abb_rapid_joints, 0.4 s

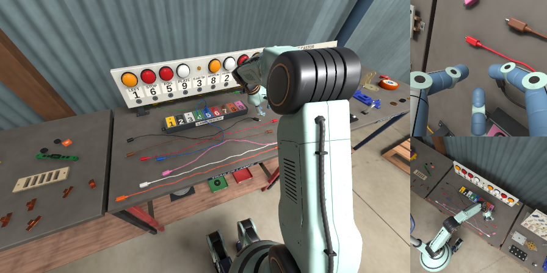R joints 14 27 81 -39 62 -74, 513 -278 97, -6 -59 -80, 16 79 -59, 29, tips 0 -22 146, 19 11 146, -19 11 146. Torso joints 160. Base. Head -18 50. Camera 54 186 567, 61 -20 -76, -31 -95 0
MoveAbsJ [13.7,27.4,81.2,-38.9,61.6,-73.7], vmax, fine, tool0;
g_MoveTo 28.8;
Set_thumb [0.0,-22.4,146.2];
Set_index [19.5,10.9,146.4];
Set_middle [-19.4,11.2,146.2];
Set_torso [160.5];
Set_base [0.0,0.0,0.0];
Set_head [-18.3,49.7];

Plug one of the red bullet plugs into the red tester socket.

MoveAbsJ [14.1,29.6,90.7,-57.6,55.2,-63.5], vmax, fine, tool0;
g_MoveTo 29.0;
Set_thumb [0.0,-22.1,146.0];
Set_index [19.4,10.9,146.4];
Set_middle [-20.2,11.1,146.3];
Set_base [-0.1,-0.2,0.0];
Set_head [-18.2,49.6];
